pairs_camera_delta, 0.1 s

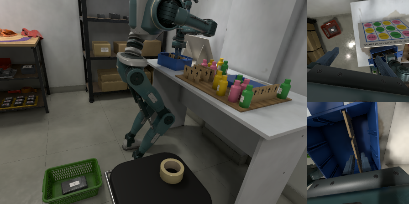R 192 -356 1472, -8 90 43, 80 -20 56, 20. L 279 -730 1602, -6 90 43, 10 43 -90, 110. Base. Camera 1119, 7 -90 -43

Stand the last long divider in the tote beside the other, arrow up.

R: position x=+0 y=+0 z=+0 rotation rx=+0.1 ry=+0.0 rz=+0.0
